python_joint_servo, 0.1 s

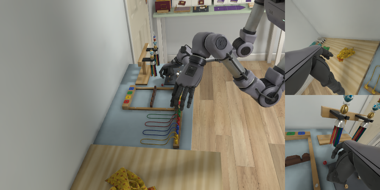R joints 8 2 78 -22 -53 73, 551 -331 39, 28 23 -93, 54 -84 -4, 12, tips 15 27 108, 23 66 109, 5 43 74, -11 40 66, -27 37 59. L joints 30 8 115 160 111 -147, 560 266 330, 9 0 -100, -67 -74 -7, 96, tips 15 12 123, 26 -105 124, 5 -106 125, -16 -106 122, -40 -102 103. Torso joints 599. Base. Camera 711 1066 934, 0 -82 -58, -99 8 -11
right.servo_j([0.146, 0.034, 1.359, -0.376, -0.923, 1.270])
right.gripper.move(0.012)
right.move_thumb(0.015, 0.027, 0.108)
right.move_index(0.023, 0.066, 0.109)
right.move_middle(0.005, 0.043, 0.074)
right.move_ring(-0.011, 0.040, 0.066)
right.move_little(-0.027, 0.037, 0.059)
left.servo_j([0.521, 0.132, 2.009, 2.787, 1.944, -2.557])
left.gripper.move(0.096)
left.move_thumb(0.015, 0.012, 0.123)
left.move_index(0.026, -0.105, 0.124)
left.move_middle(0.005, -0.106, 0.125)
left.move_ring(-0.016, -0.106, 0.122)
left.move_little(-0.040, -0.102, 0.103)
torso.move(0.599)
base.move(0.000, 0.000, 0.000)

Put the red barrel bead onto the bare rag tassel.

right.servo_j([0.173, 0.031, 1.302, -0.389, -0.894, 1.285])
right.move_index(0.022, 0.065, 0.109)
right.move_ring(-0.012, 0.040, 0.066)
right.move_little(-0.027, 0.038, 0.059)
